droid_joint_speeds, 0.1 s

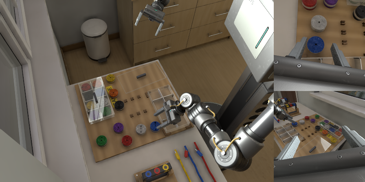R joints 46 81 -88 112 9 22 -138, 468 -329 1012, 54 79 -27, 83 -47 30, 110. L joints 42 28 -97 105 15 -77 -98, 489 121 801, 66 1 -75, 1 -100 0, 63. Torso joints 821. Base. Camera 676 609 1852, -9 -54 -83, -99 16 0

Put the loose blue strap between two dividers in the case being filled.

[0.02, 0.01, 0.01, 0.02, -0.02, -0.01, 0.01, 0.00, -0.06, 0.01, 0.11, -0.07, -0.10, 0.11, -0.06, 0.36, -0.008, 0.000, 0.000, 0.00]
